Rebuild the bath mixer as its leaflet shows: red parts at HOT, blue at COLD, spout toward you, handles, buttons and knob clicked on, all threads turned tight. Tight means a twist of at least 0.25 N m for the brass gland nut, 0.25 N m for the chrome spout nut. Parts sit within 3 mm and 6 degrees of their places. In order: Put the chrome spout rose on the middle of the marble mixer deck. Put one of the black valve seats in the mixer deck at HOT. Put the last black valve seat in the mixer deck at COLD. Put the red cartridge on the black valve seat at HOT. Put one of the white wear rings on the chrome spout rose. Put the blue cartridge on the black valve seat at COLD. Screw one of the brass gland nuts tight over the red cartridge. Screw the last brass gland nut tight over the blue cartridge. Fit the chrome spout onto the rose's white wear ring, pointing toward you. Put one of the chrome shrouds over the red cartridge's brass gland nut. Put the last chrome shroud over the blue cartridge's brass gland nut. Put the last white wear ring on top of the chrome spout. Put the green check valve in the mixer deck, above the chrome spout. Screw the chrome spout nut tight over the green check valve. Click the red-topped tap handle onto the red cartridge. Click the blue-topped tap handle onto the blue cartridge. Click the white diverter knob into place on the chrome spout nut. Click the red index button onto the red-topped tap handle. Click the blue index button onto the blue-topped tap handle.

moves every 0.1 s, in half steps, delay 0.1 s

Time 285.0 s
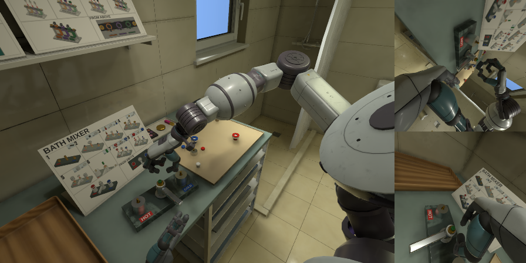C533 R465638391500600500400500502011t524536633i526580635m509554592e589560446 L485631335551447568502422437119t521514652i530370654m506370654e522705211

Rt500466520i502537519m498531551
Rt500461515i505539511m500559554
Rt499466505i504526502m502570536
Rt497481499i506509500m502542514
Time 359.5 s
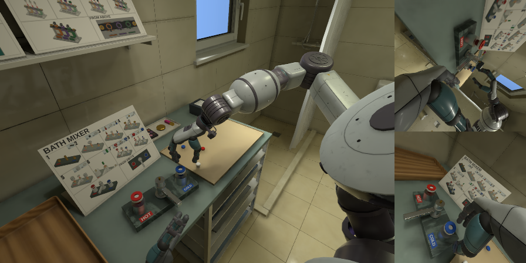C533 R490637411500600500403500524051t521523653i534594655m509594655e619564454 L485631335551447568502422437119t521514652i530370654m506370654e522705212

R568558568500520500500e576540514
R564556563499520498500e569538511
R553548553499518498500e556534506
R542536544502514499500e545524503
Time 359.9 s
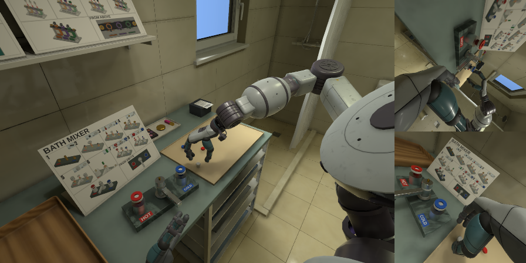C533 R503649424500600499407500538051t521523653i534594655m509594655e633572456 L485631335551447568502422437119t521514652i530370654m506370654e522705211

R528524531502508499500
R517516518502506499500
R506506508
hold
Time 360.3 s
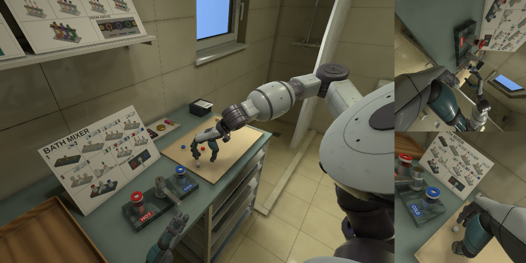C533 R507652429500600500409500542051t521523653i534594655m509594655e638575456 L485631335551447568502422437119t521514652i530370654m506370654e522705212

R500500500
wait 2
R492508502t500504501i500495500m500496500
R482516505t500506501i500494500m500495500
R467530511t500505500i500494500m500495500
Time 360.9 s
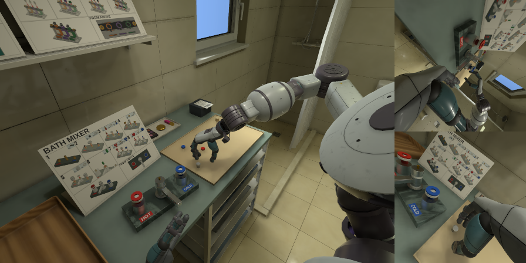C533 R506654429500600500409500542045t521525654i534590655m509591655e636575456 L485631335551447568502422437119t521514652i530370654m506370654e522705212

R458538516t500506500i500495500m500495500
R466542513t500504499i500497499m500498499e463510504
R480540506t501510498i499494499m500495499
R493530504t500501500i500499500m500498500
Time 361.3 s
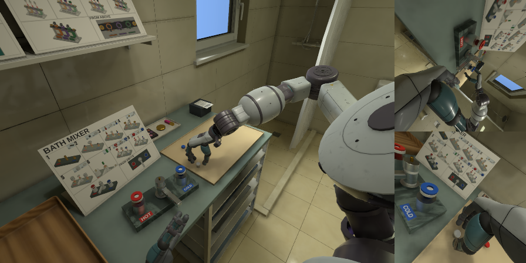C533 R499663432500600500409500542030t522534652i533584654m509585654e629577457 L485631335551447568502422437119t521514652i530370654m506370654e521705212

R498522501t500503500i500498500m500498500
R500512500t499497501i500502501m500500501
Ri500501500
hold
